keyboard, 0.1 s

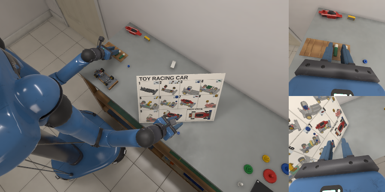R 140 851 265, 67 57 47, 58 -1 -82, 31. L -211 945 784, 53 56 63, 76 0 -65, 28. Base. Camera 1002, -2 90 43, 100 2 0

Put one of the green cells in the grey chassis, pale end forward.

L> d1 f2 w1
